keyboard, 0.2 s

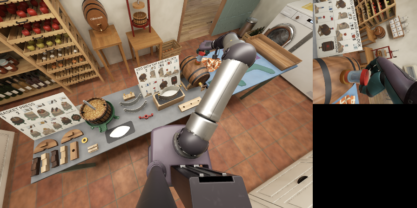R 365 574 740, 19 90 39, -88 -2 47, 26, tips 11 18 124, 14 74 125, 7 45 62, -10 42 56, -22 42 51. Base. Camera 912, 0 89 45, 100 0 0

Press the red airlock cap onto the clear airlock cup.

> d1 f2 x20 thumb 0 2 -1
